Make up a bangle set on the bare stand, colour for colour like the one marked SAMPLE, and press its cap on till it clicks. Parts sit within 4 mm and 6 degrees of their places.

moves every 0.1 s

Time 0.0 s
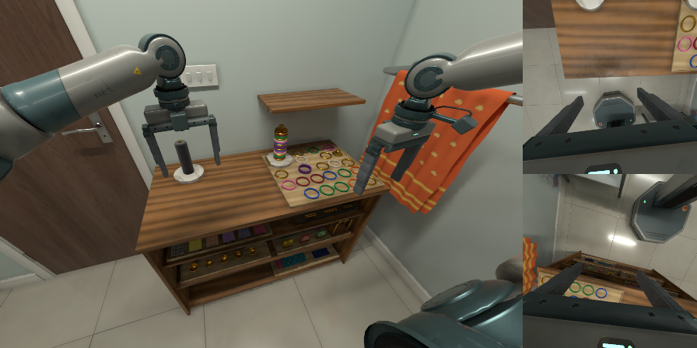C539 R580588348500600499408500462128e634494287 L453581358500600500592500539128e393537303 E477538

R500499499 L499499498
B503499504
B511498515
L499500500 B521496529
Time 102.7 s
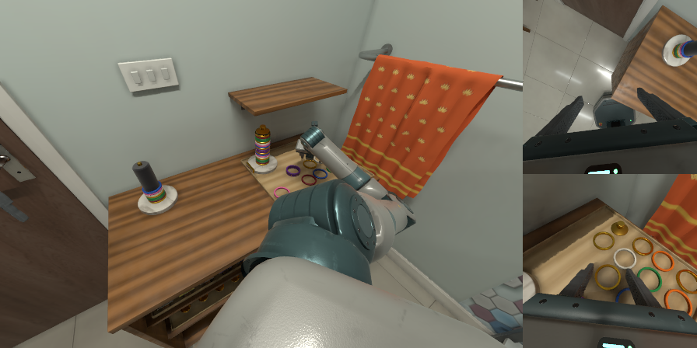C542 R564644440525577559592500462077e595617335 L377580291500600500540500591128e372536209 E434541

hold
hold
hold
R500506500
R499514500
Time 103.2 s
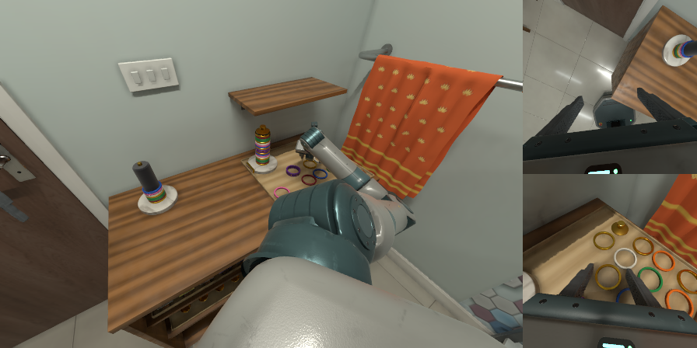C542 R564645440524577559592500462077e595617334 L377580291500600500540500591128e372536209 E434541

R499517500
R500514499
R501508499
R501503498
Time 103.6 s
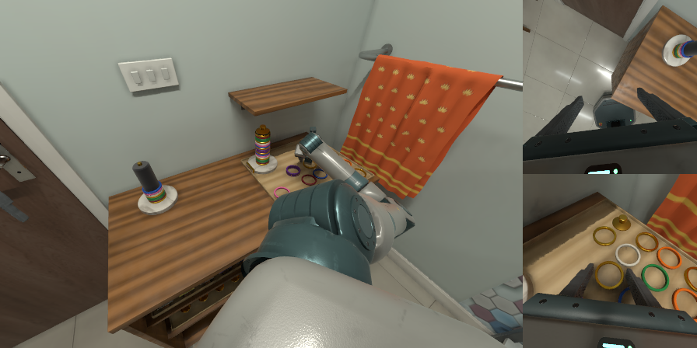C542 R564650441525577559592500461077e595619333 L377580291500600500540500591128e372536209 E434541

hold
R500499499500500500483
hold
hold
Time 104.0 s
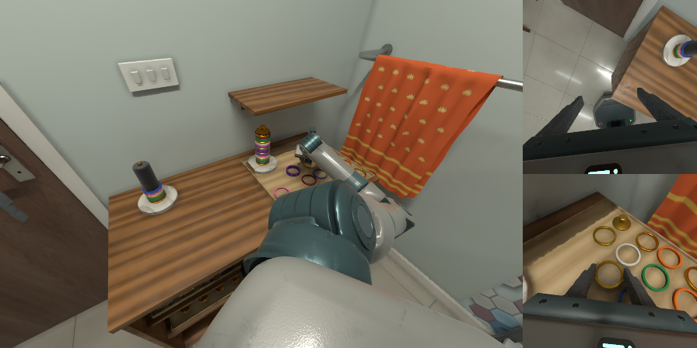C542 R564650441525577559592500461065e595619333 L377580291500600500540500591128e372536209 E434541

hold
R500496499
R499484498
R496472495500501500500
R484465484500503500500e496495513
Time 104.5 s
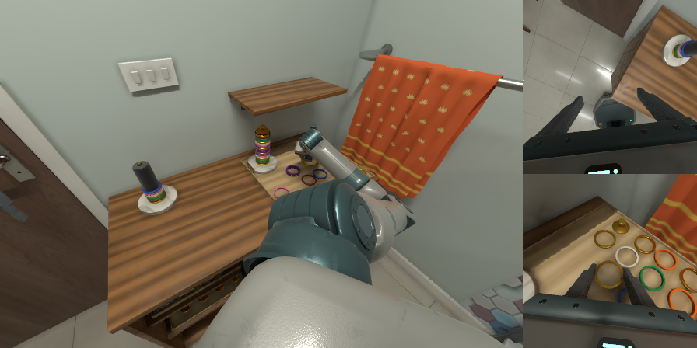C542 R563644440525577559592500461065e595617334 L377580291500600500540500591128e372536209 E434541

R471466474500504500500
R460468468500504500500
R454471467500503500500
R450473469e485487532
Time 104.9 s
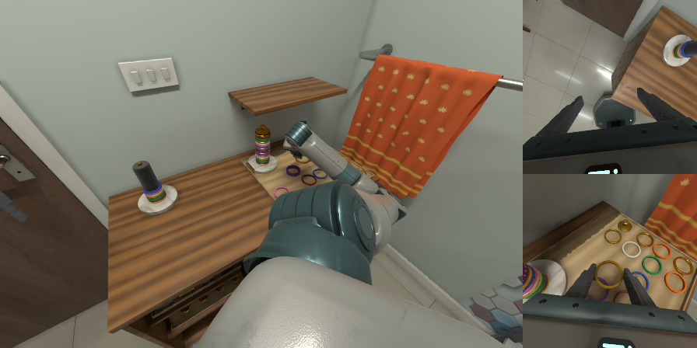C542 R549633429527576559590500457065e592616340 L377580291500600500540500591128e372536210 E434541

R448473472499500500500e491469540
R446473475499497500500e494452546
R444474477499495500500e493441549
R442475479499493500500e485444549
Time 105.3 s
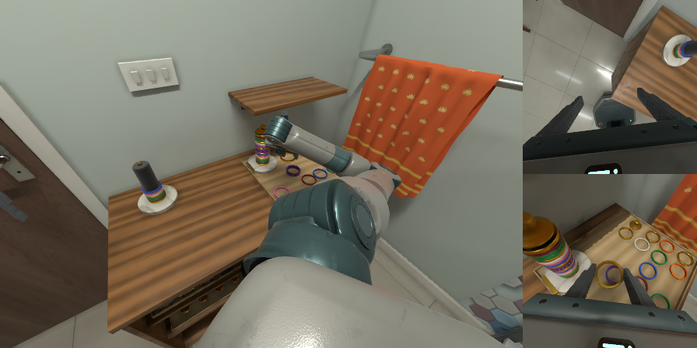C542 R529624421526576560592500461065e589602355 L378580291500600500540500591128e372536209 E434541

R441476482499492501500e474455546
R439476484499490501500
R439476487499489501500
R439476488499488500500
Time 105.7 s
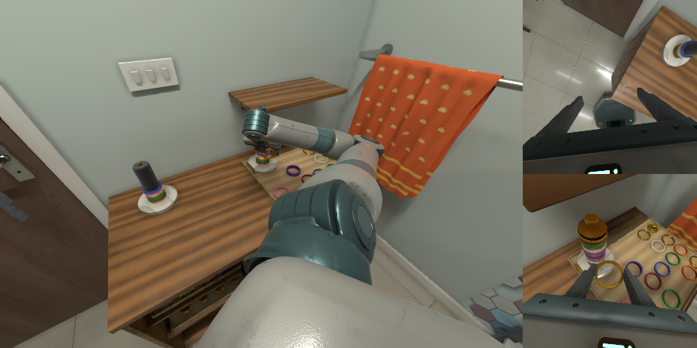C542 R508616416518576562596500472065e579587371 L378580291500600500540500591128e372536209 E434541

R438476490499487500500
R437477491500486501500
R437477491500486501500
R437477490500486501500
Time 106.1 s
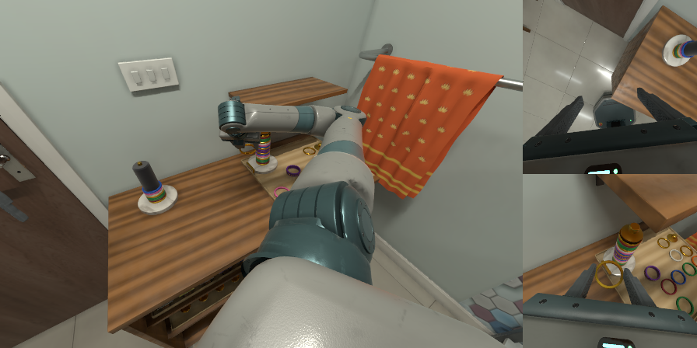C542 R486608413508576564599500488065e565569383 L378580291500600500540500591128e372536209 E434541

R437477489499485501500
R437479488499485501500
R437480487499484501500e455444509
R436482485500483501500e455451506
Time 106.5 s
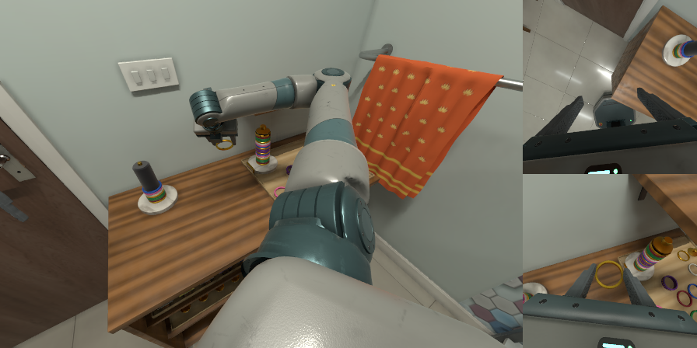C542 R463601410497577564600500506065e549546389 L378580291500600500540500591128e372536209 E434541

R435483483500482501500e454457503
R435485481500482501500e453460500
R435487479499482501500e454465498
R436489477499481501500e456470496
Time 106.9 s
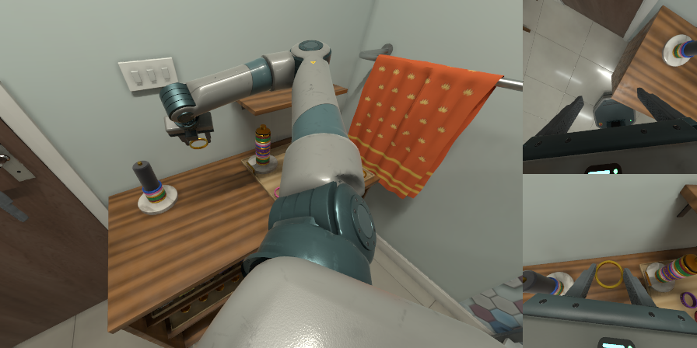C542 R440596404483577562596499527065e533531389 L378580291500600500540500591128e373536209 E434541

R436490476500480501500e457475495
R437492473500479501500e457479494
R437494472500479501500e458483494
R438496469500478501500e459486493
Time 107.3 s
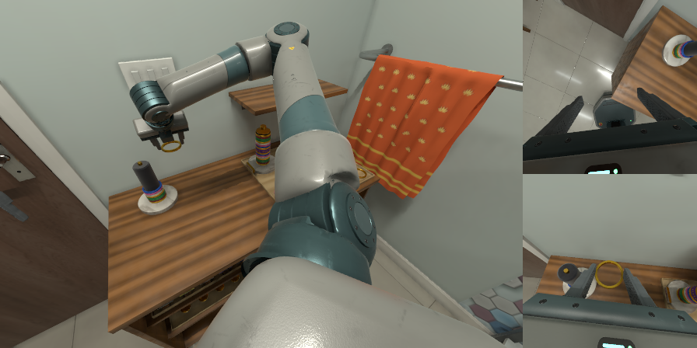C542 R418595395469577556587499549065e518522387 L378580291500600500540500591128e373536209 E434541

R438498468500478501500e460489493
R442502468500479501500e462494493
R448507470499481501500e463492491
R464514479500486501500e471492491
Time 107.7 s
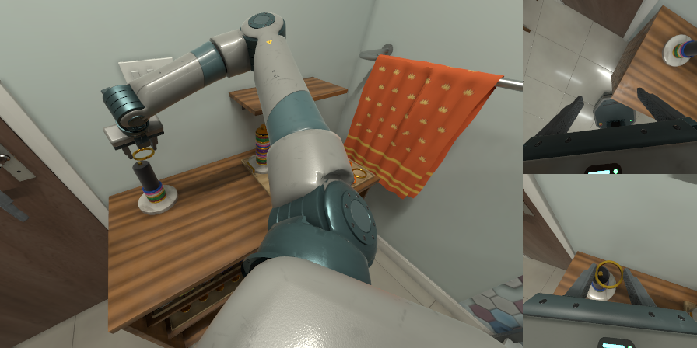C542 R398596385456577547573500569065e504518385 L378580291500600500540500591128e373536209 E434541

R480518488500492501500
R492513494
R498506497
hold
